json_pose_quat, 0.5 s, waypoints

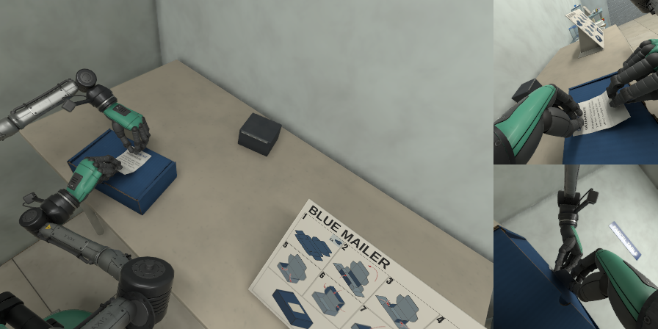R 505 90 101, 83 -21 -51, 55 17 82, 0, tips 14 41 123, 23 54 125, 5 51 125, -10 43 56, -22 42 51. L 591 102 94, -16 -24 -96, -24 95 -20, 2, tips 16 -38 124, 21 -56 125, 4 -56 126, -12 -56 122, -28 -59 109. Base. Camera 185 -399 775, 61 21 -76, 47 -88 13
{"right": {"position": [0.505, 0.090, 0.101], "rotation": [0.431, 0.597, 0.632, 0.241], "gripper": 0.000, "thumb": [0.014, 0.041, 0.123], "index": [0.023, 0.054, 0.125], "middle": [0.005, 0.051, 0.125], "ring": [-0.010, 0.043, 0.056], "little": [-0.022, 0.042, 0.051]}, "left": {"position": [0.591, 0.102, 0.094], "rotation": [0.096, 0.114, -0.983, 0.111], "gripper": 0.002, "thumb": [0.016, -0.038, 0.124], "index": [0.021, -0.056, 0.125], "middle": [0.004, -0.056, 0.126], "ring": [-0.012, -0.056, 0.122], "little": [-0.028, -0.059, 0.109]}, "base": [0.000, 0.000, 0.000]}

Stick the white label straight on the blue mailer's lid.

{"right": {"position": [0.506, 0.090, 0.103], "rotation": [0.431, 0.597, 0.633, 0.240], "gripper": 0.002, "thumb": [0.015, 0.038, 0.124], "index": [0.023, 0.057, 0.125], "middle": [0.005, 0.054, 0.125], "little": [-0.022, 0.042, 0.052]}, "left": {"position": [0.590, 0.102, 0.090], "rotation": [0.100, 0.114, -0.982, 0.114], "gripper": 0.005, "thumb": [0.013, -0.036, 0.125], "index": [0.021, -0.055, 0.125], "middle": [0.004, -0.056, 0.125], "ring": [-0.012, -0.057, 0.122]}, "base": [0.001, 0.000, 0.000]}
